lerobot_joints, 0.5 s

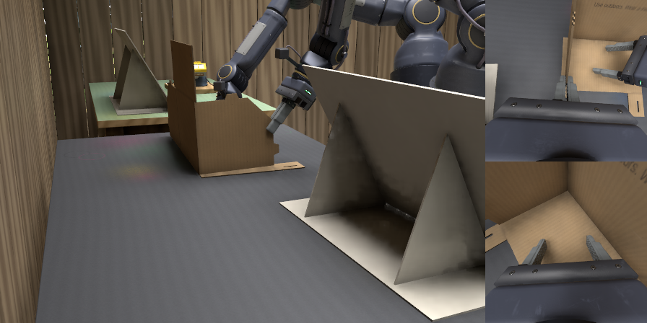R joints 4 74 3 72 34 33 68, 592 -17 18, 13 65 -75, 98 -19 0, 80. L joints -22 55 6 119 69 -48 142, 467 70 104, 58 17 -80, 28 -96 0, 2. Torso joints 570. Base. Camera 522 1200 351, 1 -96 -28, -100 -1 0
{"right_j1.pos": 3.8, "right_j2.pos": 73.5, "right_j3.pos": 3.3, "right_j4.pos": 71.5, "right_j5.pos": 34.2, "right_j6.pos": 33.1, "right_j7.pos": 67.9, "right_grip.pos": 73, "left_j1.pos": -21.8, "left_j2.pos": 54.5, "left_j3.pos": 5.6, "left_j4.pos": 119.2, "left_j5.pos": 68.8, "left_j6.pos": -47.8, "left_j7.pos": 142.3, "left_grip.pos": 2, "t1.pos": 570.0, "forward.pos": 0.0, "left.pos": 0.0, "turn_left.pos": 0.0}

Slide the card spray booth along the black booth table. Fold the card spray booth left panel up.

{"right_j1.pos": 2.2, "right_j2.pos": 75.3, "right_j3.pos": 3.0, "right_j4.pos": 69.6, "right_j5.pos": 35.6, "right_j6.pos": 30.7, "right_j7.pos": 70.5, "right_grip.pos": 73, "left_j1.pos": -19.8, "left_j2.pos": 55.2, "left_j3.pos": 3.8, "left_j4.pos": 118.3, "left_j5.pos": 62.1, "left_j6.pos": -47.6, "left_j7.pos": 144.2, "left_grip.pos": 0, "t1.pos": 569.5, "forward.pos": 0.1, "left.pos": 0.0, "turn_left.pos": 0.0}
